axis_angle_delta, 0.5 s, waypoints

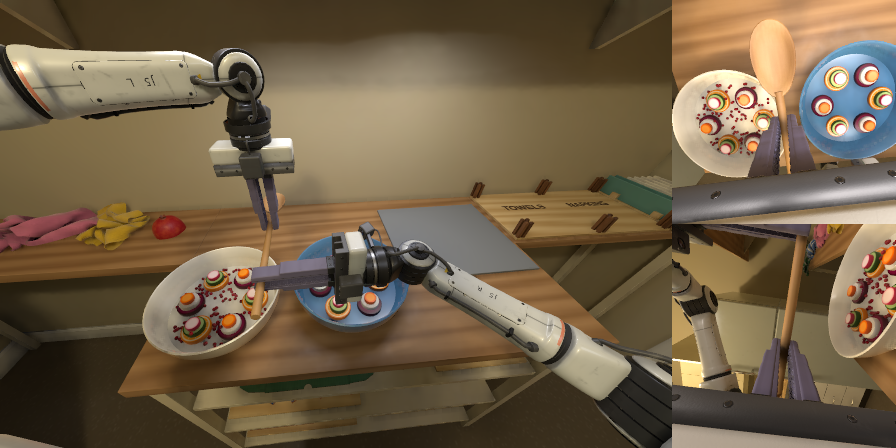R 347 198 1045, -39 92 0, 0 0 -100, 11. L 480 253 1050, 0 0 -100, 38 -92 0, 11. Base. Head 15 38. Camera 154 22 1337, 76 20 -61, 26 -97 0

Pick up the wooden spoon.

right position: 0.0 0.0 0.0; gripper: 0.0
left position: 0.0 0.0 0.0; rotation: -0.01 0.05 1.00 0.5; gripper: 4.5
base: 0.0 0.0 0.0
head: -0.1 0.0
